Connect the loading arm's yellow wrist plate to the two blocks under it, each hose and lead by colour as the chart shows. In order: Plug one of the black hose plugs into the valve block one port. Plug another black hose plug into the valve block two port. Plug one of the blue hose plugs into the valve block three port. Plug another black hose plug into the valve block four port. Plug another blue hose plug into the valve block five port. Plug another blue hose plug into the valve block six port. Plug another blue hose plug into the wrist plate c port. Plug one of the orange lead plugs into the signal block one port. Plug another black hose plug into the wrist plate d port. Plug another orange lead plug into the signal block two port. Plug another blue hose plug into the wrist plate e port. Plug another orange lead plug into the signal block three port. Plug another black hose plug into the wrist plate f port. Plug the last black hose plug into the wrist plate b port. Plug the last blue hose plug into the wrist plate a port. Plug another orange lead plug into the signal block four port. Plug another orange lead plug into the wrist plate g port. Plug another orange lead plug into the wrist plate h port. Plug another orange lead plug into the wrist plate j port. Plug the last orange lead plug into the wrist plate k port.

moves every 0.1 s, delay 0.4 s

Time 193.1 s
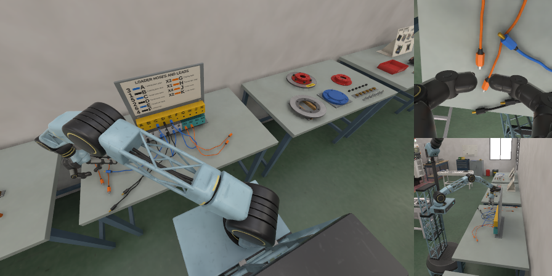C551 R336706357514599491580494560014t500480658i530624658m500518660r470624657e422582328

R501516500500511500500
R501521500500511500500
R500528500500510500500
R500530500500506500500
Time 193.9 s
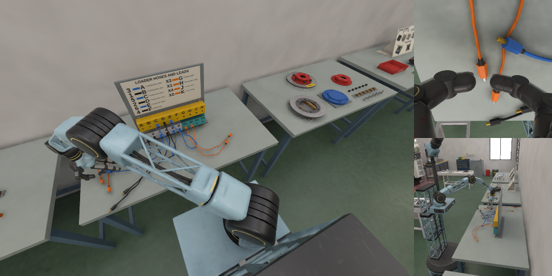C551 R337718357513598488591494542018t500478658i530624658m500519660r470624657e419589329

R500505500t500505500
Rt500505500m500495500
R501500500m500495500
Rt500503500m500498500
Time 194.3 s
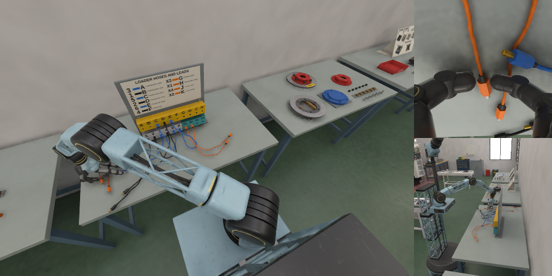C551 R337728357512599488591494540017t500479658i530623658m500519660r470624657e418595330

Rt500501498i500501499m500495497r500498501
R500500500i500499500r500496503
Rt500502498i500499501m500494497r500495504
Rt500503499i500498501
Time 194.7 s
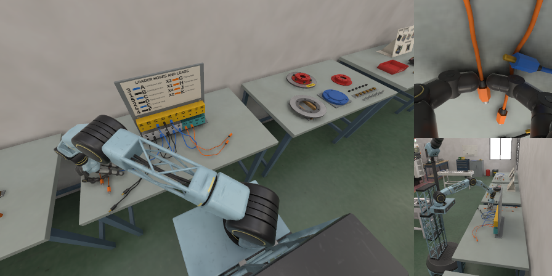C551 R337728357512599488591494540007t500484658i530623659m500514660r470624657e418595330

Ri500499501m500494498r500495504
R500498500t500504498i500498502m500494497r500494504
R500496500t500505498i500494504m500493497r500494505
R501488500t500504499i500497503m500495498r500495504
